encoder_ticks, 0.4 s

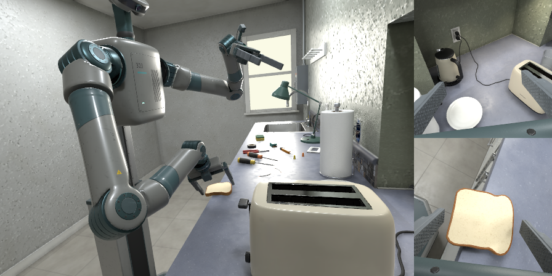R joints 26 28 -75 126 -149 65 -25, 339 75 936, 10 61 -79, 94 20 28, 128. L joints 63 49 -33 141 63 -78 -132, 570 146 1418, 70 -55 -45, -56 -82 12, 128. Torso joints 927. Camera 597 -780 1336, -31 93 -20, 95 29 -9
2339,2363,1198,3477,355,2790,1765,128,2764,2610,1671,3648,2763,1157,541,128,927

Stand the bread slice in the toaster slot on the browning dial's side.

2218,2396,1226,3498,168,2664,1658,128,2764,2610,1670,3647,2763,1156,541,128,927
